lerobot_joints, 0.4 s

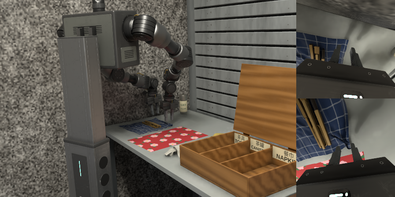R joints 65 6 -110 60 -53 -10 80, 528 -78 52, 4 9 -100, 90 -43 -1, 32. L joints 38 -13 -9 37 10 -71 69, 625 94 52, 8 -4 -100, 90 -43 9, 30. Torso joints 945. Base. Camera -1254 -1230 639, 79 58 -21, 58 -81 -6
{"right_j1.pos": 64.9, "right_j2.pos": 5.7, "right_j3.pos": -109.5, "right_j4.pos": 59.6, "right_j5.pos": -53.4, "right_j6.pos": -9.8, "right_j7.pos": 79.7, "right_grip.pos": 29, "left_j1.pos": 38.4, "left_j2.pos": -12.8, "left_j3.pos": -9.1, "left_j4.pos": 36.8, "left_j5.pos": 10.5, "left_j6.pos": -71.5, "left_j7.pos": 69.4, "left_grip.pos": 27, "t1.pos": 944.7, "forward.pos": 0.0, "left.pos": 0.0, "turn_left.pos": 0.0}

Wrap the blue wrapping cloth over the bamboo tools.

{"right_j1.pos": 64.9, "right_j2.pos": 6.5, "right_j3.pos": -109.5, "right_j4.pos": 59.5, "right_j5.pos": -52.7, "right_j6.pos": -9.5, "right_j7.pos": 78.7, "right_grip.pos": 29, "left_j1.pos": 40.0, "left_j2.pos": -13.0, "left_j3.pos": -8.5, "left_j4.pos": 33.4, "left_j5.pos": 9.9, "left_j6.pos": -69.5, "left_j7.pos": 69.8, "left_grip.pos": 27, "t1.pos": 944.7, "forward.pos": 0.0, "left.pos": 0.0, "turn_left.pos": 0.0}
